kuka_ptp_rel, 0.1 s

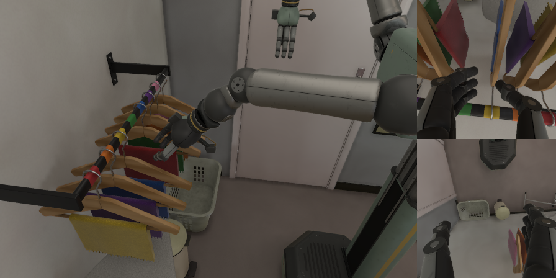R joints 157 27 -133 104 -74 53 62, 475 -204 1391, 0 0 -100, 0 100 0, 126, tips 0 -75 145, 23 74 147, 0 74 147, -23 74 147. L joints 116 41 -123 76 -41 -2 38, 814 321 1256, 70 -5 -71, 3 100 -4, 31, tips 0 25 145, 23 -23 147, 0 -24 147, -23 -24 147. Torso joints 893. Base. Camera 591 865 1729, 13 -79 -60, -99 -16 0

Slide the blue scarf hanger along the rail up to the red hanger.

L: PTP_REL {A1 -0.38, A2 0.41, A3 -0.05, A4 -0.74, A5 0.43, A6 0.47, A7 -0.87}
L: GRIP(31.0)
